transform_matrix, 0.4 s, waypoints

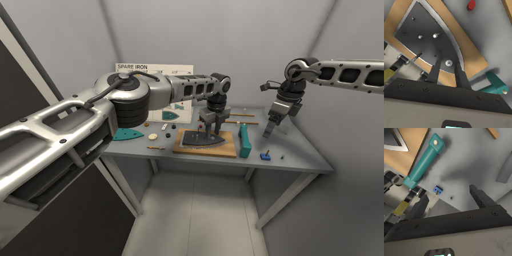R 538 -265 112, 0 1 -100, 76 -65 0, 99. L 548 -42 61, 0 0 -100, 54 -84 0, 34. Base. Camera 126 7 413, 79 7 -61, 9 -100 0
right matrix: 0.654 0.756 0.001 0.538 0.756 -0.654 0.006 -0.265 0.005 -0.003 -1.000 0.112; gripper: 0.099
left matrix: 0.843 0.538 -0.003 0.548 0.538 -0.843 0.000 -0.042 -0.003 -0.001 -1.000 0.061; gripper: 0.034
base: 0.000 0.000 0.000

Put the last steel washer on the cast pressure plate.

right matrix: 0.654 0.756 0.002 0.538 0.756 -0.654 0.006 -0.265 0.005 -0.003 -1.000 0.112
left matrix: 0.999 0.044 -0.008 0.536 0.044 -0.999 0.001 0.010 -0.008 -0.002 -1.000 0.105
